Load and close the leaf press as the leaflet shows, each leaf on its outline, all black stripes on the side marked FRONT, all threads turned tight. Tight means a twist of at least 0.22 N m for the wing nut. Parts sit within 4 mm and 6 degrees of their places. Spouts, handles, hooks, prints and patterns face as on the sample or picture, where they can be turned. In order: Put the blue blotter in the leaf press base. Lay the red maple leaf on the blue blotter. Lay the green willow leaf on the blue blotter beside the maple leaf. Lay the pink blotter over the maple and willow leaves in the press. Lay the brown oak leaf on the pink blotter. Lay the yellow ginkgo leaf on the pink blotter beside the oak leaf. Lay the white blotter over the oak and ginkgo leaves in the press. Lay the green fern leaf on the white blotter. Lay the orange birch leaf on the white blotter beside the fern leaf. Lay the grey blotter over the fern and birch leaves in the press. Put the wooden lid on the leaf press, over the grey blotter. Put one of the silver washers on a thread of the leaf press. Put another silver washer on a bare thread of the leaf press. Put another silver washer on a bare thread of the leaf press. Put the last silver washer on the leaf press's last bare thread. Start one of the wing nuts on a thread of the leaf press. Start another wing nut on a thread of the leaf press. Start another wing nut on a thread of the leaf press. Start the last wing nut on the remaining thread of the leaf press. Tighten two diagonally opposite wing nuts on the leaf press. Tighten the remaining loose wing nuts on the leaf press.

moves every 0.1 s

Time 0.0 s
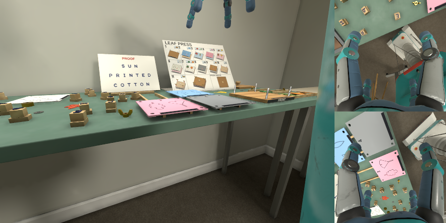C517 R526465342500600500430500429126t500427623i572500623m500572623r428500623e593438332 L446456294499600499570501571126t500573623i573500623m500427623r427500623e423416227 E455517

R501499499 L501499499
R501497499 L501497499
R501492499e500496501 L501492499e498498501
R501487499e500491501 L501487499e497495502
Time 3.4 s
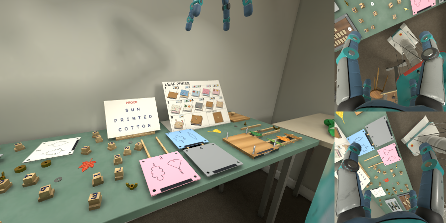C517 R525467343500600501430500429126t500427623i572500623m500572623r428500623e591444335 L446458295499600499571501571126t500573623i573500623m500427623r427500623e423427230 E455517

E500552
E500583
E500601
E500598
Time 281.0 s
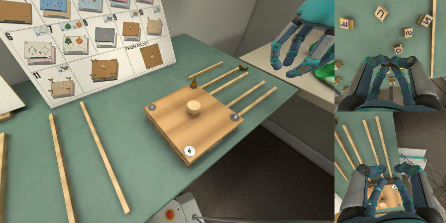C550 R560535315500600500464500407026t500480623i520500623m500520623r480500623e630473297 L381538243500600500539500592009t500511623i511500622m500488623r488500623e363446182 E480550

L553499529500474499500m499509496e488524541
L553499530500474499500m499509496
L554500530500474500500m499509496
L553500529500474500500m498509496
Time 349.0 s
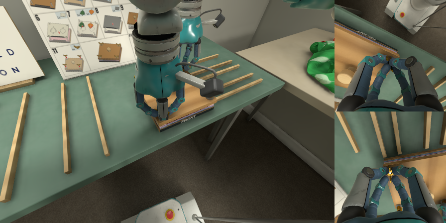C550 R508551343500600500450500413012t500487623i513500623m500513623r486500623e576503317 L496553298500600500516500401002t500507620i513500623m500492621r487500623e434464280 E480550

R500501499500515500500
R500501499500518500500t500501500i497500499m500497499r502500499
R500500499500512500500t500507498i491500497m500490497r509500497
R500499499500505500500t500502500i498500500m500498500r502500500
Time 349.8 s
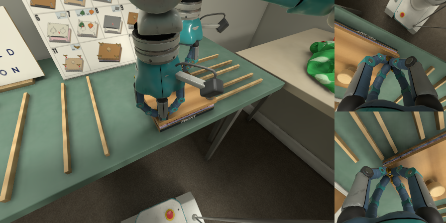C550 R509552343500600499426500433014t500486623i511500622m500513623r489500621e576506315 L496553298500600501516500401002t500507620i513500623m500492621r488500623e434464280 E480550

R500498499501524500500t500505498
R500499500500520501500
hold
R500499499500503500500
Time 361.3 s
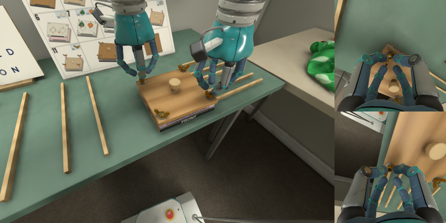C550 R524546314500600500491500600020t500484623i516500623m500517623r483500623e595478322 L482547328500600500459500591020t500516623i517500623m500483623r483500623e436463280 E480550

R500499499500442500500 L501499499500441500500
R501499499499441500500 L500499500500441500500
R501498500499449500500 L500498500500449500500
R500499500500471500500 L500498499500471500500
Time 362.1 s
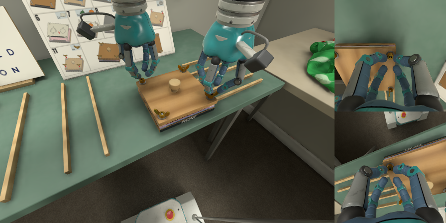C550 R524547314500600500422501562020t500484623i516500623m500517623r483500623e593473323 L482547328500600500406500533020t500516623i517500623m500483623r483500623e438461280 E480550

R500510497500505500500t500508496i488500494m500488494r512500494 L498510498500505500500t500492496i488500494m500513494r513500494
R500515497500515500500t500503500i497500500m500497500r503500500 L498514498500515500500t500497500i497500500m500504500r503500500
R501510498500534500500t500509496i487500494m500487494r513500494 L499509498500534500500t500491496i487500493m500514493r514500493
R501502499501551500500t500514491i480500487m500480487r520500487 L499503499500551500500t500486492i481500487m500521486r520500487
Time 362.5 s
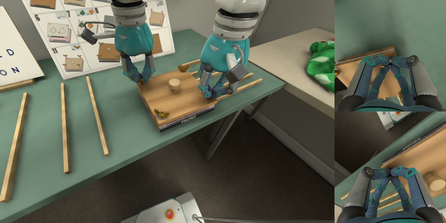C550 R524551314500600499440501580008t500489622i511500621m500510621r490500620e593477323 L482552328500600500417500556009t500512622i510500621m500489622r490500621e437465280 E480550

R501501499501558500500t500517488i475500482m500476482r523500483 L500501499500558500500t500485490i479500485m500522484r521500485
R500500498500559500500t500508494i483500488m500484489r516500489 L499500499500559500500t500490494i484500490m500517489r517500489
R500500498500559500500t500502499i492500495m500493496r507500496 L499500499500558500500t500494496i487500492m500514491r514500491
R500500498500559500500t500501499m500494496 L499500499501559501500t500495497i488500493m500512493r513500492
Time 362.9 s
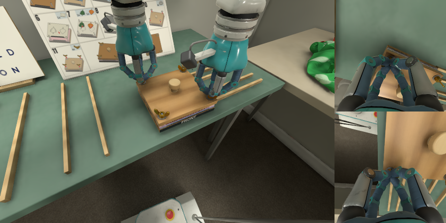C550 R524551314500600500532500595001t500493619i509500620m500508620r492500620e595483321 L482552328500600500499500600003t500507620i509500620m500491620r491500621e436467280 E480550

R499500498500559501500t500502499i491500495m500493496r508500496 L499500499501559501500t500496498i490500494m500511494r512500493
R499500498500559501500e502511496 L499500499500559500500t500497498m500510494r511500494
R499500498500559500500m500492495r508500495 L499500499500559500500i491500495m500509494r510500494
R499500498500559500500 L499500499500559500500t500498499i492500496m500508496r509500495
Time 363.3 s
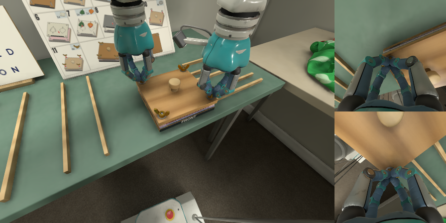C550 R524551314500600500593500536001t500493619i509500620m500508620r492500620e596487319 L482551328500600500576500565003t500508620i509500620m500491620r491500621e435469280 E480550

R499500498500558501500m500493496 L500500499500559501500
R498500498500558501500i492500495r507500496 L500500499500559500500
R498500498500559500500 L500500498500559500500i493500496m500507496r508500495
R498500498501559500500 L500501498500559500500t500499499i494500497m500506496r507500496
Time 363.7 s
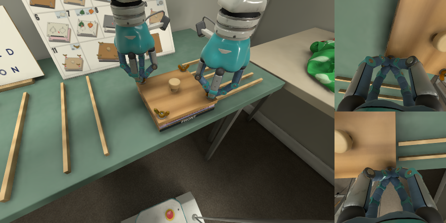C550 R524551314500600500588500453001t500493619i509500620m500508620r492500620e597493316 L481551328500600500599500483003t500508620i509500620m500492621r491500621e434470280 E480550

R498500498501559500500 L500501498500559500500r506500496
R498500499500559500500 L500501498500559500500i495500497m500505497r506500497
R498500499500559501500 L500500498500559500500i494500496m500506496r507500496
R498500499501559500500 L499500498500559500500t500497499i492500495m500508495r509500495
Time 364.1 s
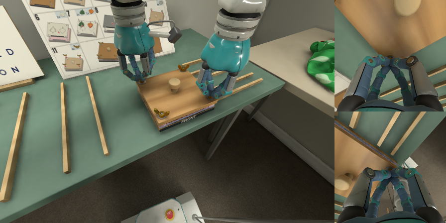C550 R524551314500600500531500405001t500493619i509500620m500508620r492500620e597501312 L482551328500600500559500420003t500508619i509500620m500491620r491500621e433472280 E480550

R498500499501559500500 L499500498500559500500t500497498i491500495m500509495r510500494
R498500499500559500500e497517490 L499500498500559501500t500496498i490500494m500510494r511500494
R498500499500559501500e498508495 L499500498500558501500
R499498499500551500500t500501500i492500496m500494497 L499498498500551500500t500497498i491500495m500509495r510500494
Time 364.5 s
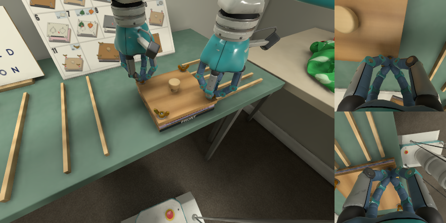C550 R524551314500600500447500415001t500493619i509500620m500508620r492500620e596507309 L482552328500600500477500403003t500508619i509500620m500491620r491500621e433473279 E480550

R499491499500525500500t500498501i497500498m500498499r502500499e499494505 L499492498t500501500i495500498m500504498r505500497
R499485500500496500500t500493503i504500502m500505502r495500502e501480513 L499486498500496500500t500506502i503500501m500496501r497500500
R500486500500468500500t500490504i508500503m500509504r491500504 L500485499500467500500t500509504i508500503m500492503r493500503
R501493499500450500500t500492503m500509503 L501491499499449500500r491500503e502491501
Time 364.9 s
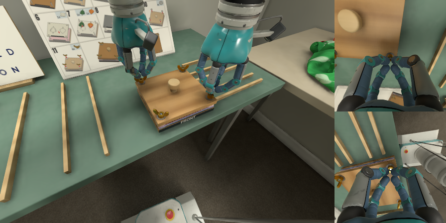C550 R524547314500600500455500411013t500486622i513500622m500513622r487500622e596501313 L481548327500600500485500401013t500514622i512500621m500488621r488500622e432470280 E480550

R501497499500443500500m500506502 L501496500500443500500
R500498499500441500500 L501498500500442500500m500497501r497500501
R500498499500441500500 L500499499500442500500
R500498500500442500500 L499499499500441500500
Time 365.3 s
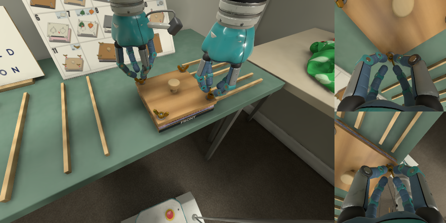C550 R524547314500600501539501408020t500483623i516500623m500517623r484500623e597494316 L481547328500600500566500425020t500517623i516500623m500484623r483500623e433468280 E480550

R501499500499442500500 L500499499500441500500
R501499499499442500500 L501498499500441500500
R500499499500441500500e500492504 L501498499500441500500
R500499499500441500500 L500499499500442500500
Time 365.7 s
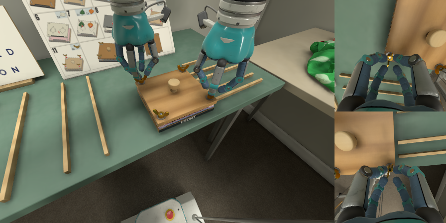C550 R524546313500600500596500471020t500483623i516500623m500517623r484500623e597488318 L481547327500600500600500503020t500517623i516500623m500484623r483500623e433467280 E480550

R500498499500442500500 L500499500500442500500
R501498500500442500500 L500498500500442500500e503494500
R501499499500442500500 L500498499500441500500
R500499499500442500500 L501498499500441500500
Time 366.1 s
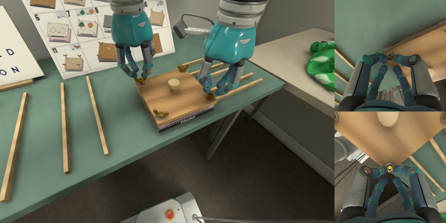C550 R524547313500600500584500554020t500483623i516500623m500517623r484500623e596484320 L481547328500600500563500578020t500517623i516500623m500484623r483500623e434465280 E480550

R500499499499441500500 L501499499500441500500
R500498500499441500500 L500499499500441500500
R500498500500441500500 L501499499500442500500
R500499499500441500500 L501499499500441500500
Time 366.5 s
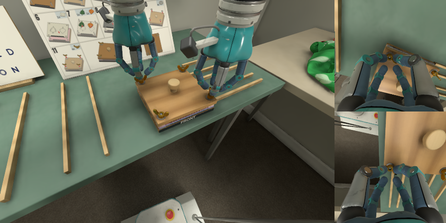C550 R524546314500600500513500599020t500483623i516500623m500517623r484500623e595479322 L482547328500600500481500598020t500517623i516500623m500484623r483500623e435463280 E480550

R501499499500441500500 L500498499500441500500
R501498499500441500500 L500498499500442500500e506490500
R500498499500441500500 L501498499500442500500
R500499499499449500500 L501499499500448500500
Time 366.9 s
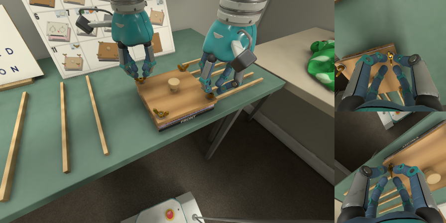C550 R524546313500600500433500574020t500483623i516500623m500517623r484500623e594474323 L482547327500600500413500549020t500517623i516500623m500484623r483500623e438459280 E480550

R500499499499471500500 L500498500500470500500
R500499500500490500500
hold
hold
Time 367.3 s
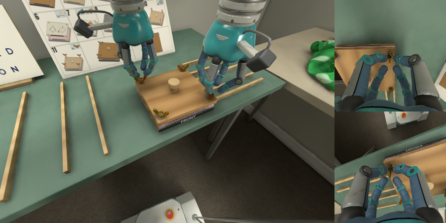C550 R524546314500600500421500562020t500483623i516500623m500517623r484500623e594473323 L481547328500600500406500534020t500517623i516500623m500484623r483500623e439458280 E480550

R500508498500510500500t500502500i498500500m500498500r501500500 L497508497500505500500t500498500i498500500m500502500r502500500
R500515497500522500500t500507497i490500496m500490496r510500496 L495516495500514500500t500493497i491500496m500510496r510500496
R500512498500537500500t500503500i497500500m500497500r503500500 L496513496500532500500t500497500i497500500m500503500r503500500
R500503499501550500500t500507497i490500495m500490495r510500495 L498504498500548500500t500493497i491500496m500510496r510500496
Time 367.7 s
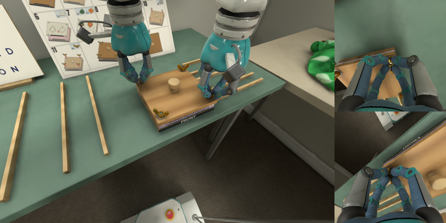C550 R524551313500600500453500588012t500487622i511500622m500512622r489500622e594478322 L480551327500600500423500563010t500512622i512500622m500489622r487500622e437461280 E480550

R500499499501556500500t500512493i484500490m500483490r516500490 L499501497500557500500t500488493i483500490m500517490r519500489
R500499499500557500500 L500501497500559500500t500484490i478500485m500522485r524500484
R500499499500558500500t500506496i491500495m500488493r510500494 L500501497500559501500t500504502i504500503m500496502r499500501
R500499499500558500500t500503499i494500497m500493496r507500497 L500501496500559501500m500497502
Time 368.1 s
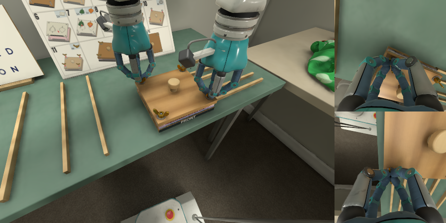C550 R524551313500600500525500597005t500491620i509500620m500510621r491500620e595483321 L480551327500600501487499599003t500507620i508500620m500491621r488500622e435464280 E480550

R501499499501557500500t500502499m500493496r507500496e503508496 L499501496500559501500t500503502i500500501m500502500r504500499
R501499499501557500500 L499501496500560501500t500496498i493500496m500508496r508500496
R500500499500558500500t500504498i492500496m500492496r508500496 L499501497499560501500i493500496m500508496r507500497
R500500498500557500500i492500495m500491495r508500495 L498501498500559501500t500497499i496500498m500504498r504500498
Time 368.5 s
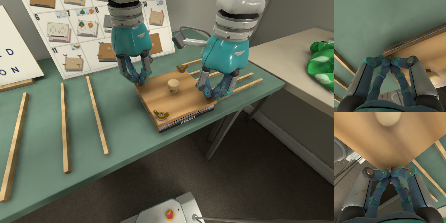C550 R524551313500600500589500545005t500491620i509500621m500510621r491500621e596488319 L480552327500600500567500574006t500510622i508500621m500491621r489500621e434467280 E480550

R500499498500558500500 L498501498500559501500t500499500i499500500m500502499r503500499
R500499498500558500500t500503498m500492495 L498501498500559501500t500501501i500500501m500501500r501500500
R500499498500558500500i493500496m500493496r507500496 L497501498500559501500i501500500m500500501
R500499498500557500500t500502499r506500497 L497501498500559500500t500501501i501500501m500499501r499500501
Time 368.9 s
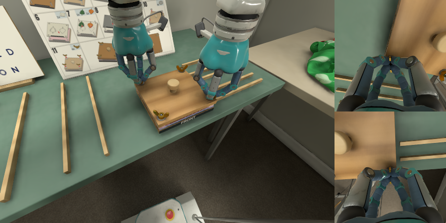C550 R524551313499600500593501462004t500492620i509500620m500509620r491500620e597494316 L481552327500600500600500497005t500510622i509500622m500491621r490500621e433469280 E480550

R500499499500557500500 L497501498500559501500i501500500r498500501
R500499499500557499500t500502499r507500496 L497501498500559501500t500501500i501500500m500498501
R500499499500558499500 L497501499500560501500t500501500i501500500m500497501r498500501
R500499499501558500500 L498501499500560500500
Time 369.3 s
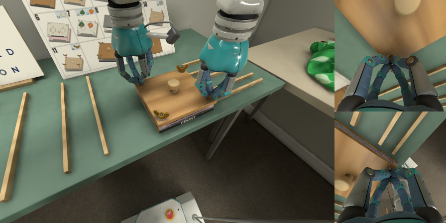C550 R524551313500600500522500402004t500492620i509500620m500509620r491500620e597501312 L480552327500600500552500415007t500511622i512500622m500491621r488500622e432470280 E480550

R500499499501557500500 L498501499500559500500
R500499499500557500500t500501499i495500497m500495497r505500497e498512493 L498501499500558501500
R500499499500557500500i494500497m500494497r506500497e499505497 L499500499500558501500t500501500
R500498498500552500500e500498501 L499499498500554501500i499500500
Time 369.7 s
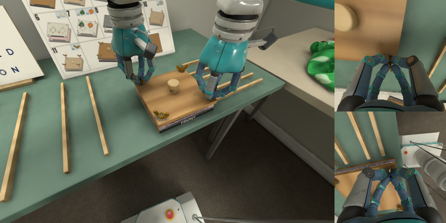C550 R524551313500600500450500413004t500492620i509500620m500509620r491500620e596506309 L480552327500600500479500402009t500512622i513500623m500489622r488500623e431471279 E480550

R500492498500530500500t500499500i497500498m500497498r503500498 L499493498500531500500t500502500i500500501m500498500r499500500
R500486499500502500500t500495502i503500501m500503501r497500501 L499487498500503500500t500503501i502500501m500496501r497500501
R501486500500473500500t500492503i507500502m500507502r493500502 L499486499500473500500t500504501i503500500m500495501r496500501
R501491500500452500500i508500503m500508503r491500503 L500491499499452500500
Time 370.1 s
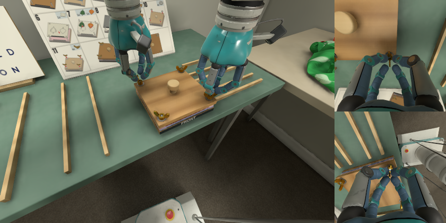C550 R524547313500600500451500413012t500486622i512500621m500512621r488500621e596503312 L480548326500600500480500402017t500515623i515500623m500485623r485500623e430469280 E480550

R500495499500443500500 L500495500499443500500
R500498499500442500500t500498501r497500501 L500498500500442500500r499500500
R500499499500442500500m500502501 L500498499500442500500e502494501
R500499500500441500500 L501498499500441500500
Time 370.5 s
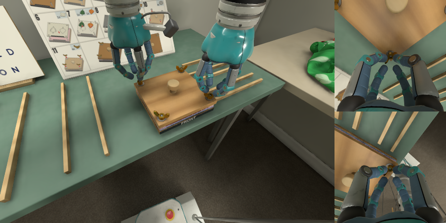C550 R524547313500600500535501406020t500483623i516500623m500516623r484500623e597495315 L480547327500600500561500421019t500517623i517500623m500484623r484500623e431467280 E480550

R501498500500441500500 L501498500500441500500
R501498499499442500500 L500499499500442500500
R500499499499441500500 L500499499500441500500
R500499499500441500500 L500499499500441500500
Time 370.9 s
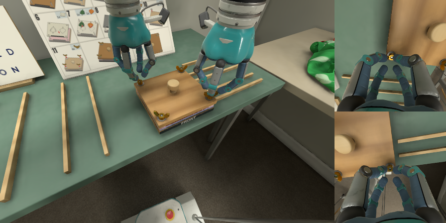C550 R524547313500600500590500457020t500483623i516500623m500517623r484500623e597489318 L480547327500600500599500485019t500517623i517500623m500484623r484500623e431466280 E480550

R500498500500441500500 L501499499500441500500
R500498499500442500500 L501498499500442500500
R501499499500442500500 L500498499500442500500
R501499499500442500500 L500499499500442500500
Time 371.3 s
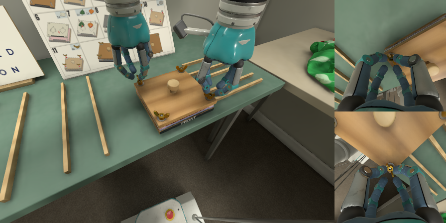C550 R524547313500600500586500551020t500483623i516500623m500517623r484500623e596484320 L480547326500600500567500574019t500517623i517500623m500484623r484500623e432464280 E480550

R500499500499441500500 L501499499500441500500e504494500
R500499499499441500500 L501498500500441500500
R500498499500442500500 L500498500500441500500
R500498499500442500500e497487504 L500499499500441500500
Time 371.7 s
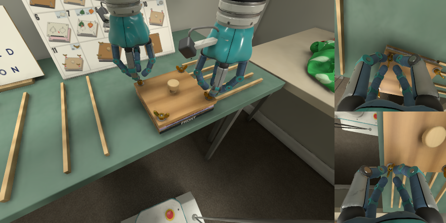C550 R524546313500600500517500599020t500483623i516500623m500517623r484500623e595479322 L480547327500600500486500599019t500517623i517500623m500484623r484500623e434461280 E480550

R500499500500442500500 L501498499500442500500
R501499500500441500500 L500498499500441500500
R501499499499441500500 L500499499500441500500e507491500
R500498499499445500500 L500499499500446500500
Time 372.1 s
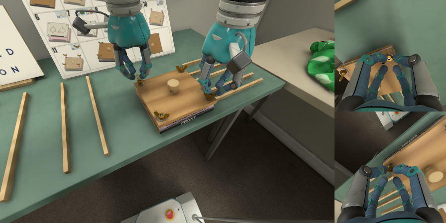C550 R524546313500600500436500577020t500483623i516500623m500517623r484500623e594474323 L480547326500600500416500554019t500517623i517500623m500484623r484500623e436458280 E480550

R500498499500465500500 L501498499500466500500
L501498499500487499500
hold
R500499499500500500500 L500499500500500500500
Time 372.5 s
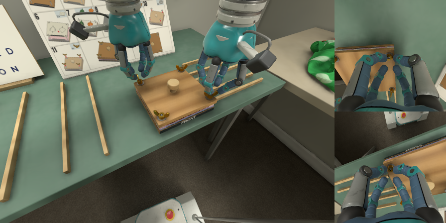C550 R524546313500600500421500562020t500483623i516500623m500517623r484500623e593473324 L480547326500600500406500535019t500517623i517500623m500484623r484500623e437456280 E480550

hold
hold
R500508499500504500500t500504500i497500500m500497500r503500500 L501508497500505500500t500497500i496500500m500503500r503500500
R500515499500512500500t500507497i491500496m500490496r509500496 L501515496500512500500t500494497i492500496m500509496r509500496
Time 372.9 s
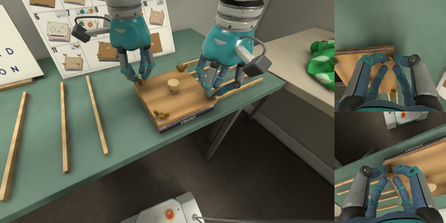C550 R524549313500600500424501565018t500485623i515500623m500516623r485500623e593474324 L480550326500600500408500540017t500515623i516500623m500485623r485500624e437458280 E480550

R500512499500531500500t500503500i498500500m500497500r503500500 L501512497500530500500t500497500i497500500m500503500r503500500
R500503500500548500500t500507496i490500495m500489494r510500495 L500503499500548500500t500494497i491500496m500509496r509500496
R500499499500556500500t500513492i482500489m500482488r519500488 L499500498501557500500t500493497i491500496m500510495r509500495
R500500499501558500500t500516490i477500485m500477484r524500484e503510496 L499499498501559500500t500492496i490500495m500511494r510500494
